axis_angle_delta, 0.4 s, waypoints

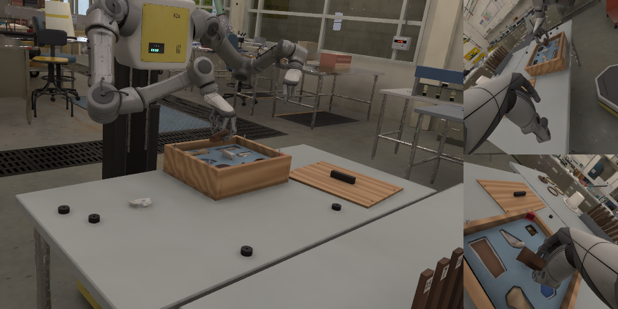R 521 -16 147, -8 -3 -100, 93 35 -9, 26, tips 15 30 134, 26 72 135, 7 72 135, -12 47 60. L 376 484 212, 0 0 -100, -58 82 0, 23, tips 15 -24 123, 17 -78 124, 7 -47 80, -11 -43 71. Base. Camera 1586 -978 529, -69 66 -30, 67 74 10

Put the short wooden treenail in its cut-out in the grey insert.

right position: -4.4 7.8 -2.1; rotation: -0.05 0.10 -0.99 17.4; gripper: 1.1; thumb: 0.0 2.0 -0.6; index: -0.1 -1.0 -0.3; middle: -0.1 -0.9 -0.4; ring: 0.0 -0.1 0.0
left position: 0.0 0.0 0.0; gripper: 2.3; thumb: 0.0 0.0 0.0; index: 0.0 0.0 0.0; middle: 0.0 0.0 0.0; ring: 0.0 0.0 0.0
base: 0.0 0.0 0.0
